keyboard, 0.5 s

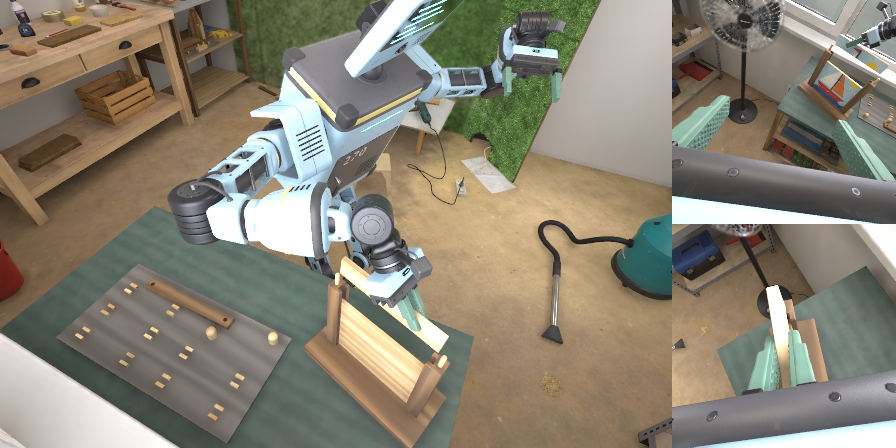R 163 580 335, 44 80 -42, -68 -1 -73, 11. L 502 404 872, -11 48 -87, -99 -5 10, 110. Base. Camera 930, 2 71 70, 100 -3 0

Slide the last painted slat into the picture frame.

R> f19 x11
